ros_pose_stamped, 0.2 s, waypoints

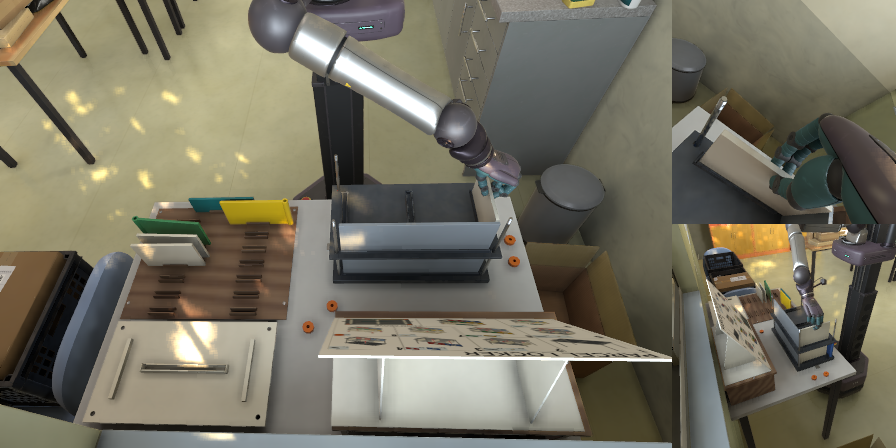R 493 356 234, 1 3 -100, -4 100 3, 3, tips 15 38 125, 24 56 125, 6 55 126, -10 43 56, -22 42 50. Base. Camera 1056 71 917, -57 -6 -82, -3 100 -6
pose: {position: {x: 0.4933, y: 0.3559, z: 0.2336}, orientation: {x: -0.020, y: 1.000, z: 0.013, w: 0.005}}
gripper: {position: 0.0028}
thumb: {thumb_x: 0.0153, thumb_y: 0.0379, thumb_z: 0.1246}
index: {index_x: 0.0238, index_y: 0.0560, index_z: 0.1254}
middle: {middle_x: 0.0058, middle_y: 0.0555, middle_z: 0.1255}
ring: {ring_x: -0.0105, ring_y: 0.0426, ring_z: 0.0560}
little: {little_x: -0.0219, little_y: 0.0418, little_z: 0.0504}
base: {forward: 0.0000, left: 0.0000, turn_left: 0.000}

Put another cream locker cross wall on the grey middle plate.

pose: {position: {x: 0.4925, y: 0.3559, z: 0.2282}, orientation: {x: -0.020, y: 1.000, z: 0.013, w: 0.005}}
gripper: {position: 0.0000}
thumb: {thumb_x: 0.0168, thumb_y: 0.0518, thumb_z: 0.1197}
index: {index_x: 0.0227, index_y: 0.0486, index_z: 0.1235}
middle: {middle_x: 0.0058, middle_y: 0.0486, middle_z: 0.1224}
ring: {ring_x: -0.0107, ring_y: 0.0428, ring_z: 0.0558}
little: {little_x: -0.0211, little_y: 0.0410, little_z: 0.0511}
base: {forward: 0.0002, left: -0.0002, turn_left: 0.000}
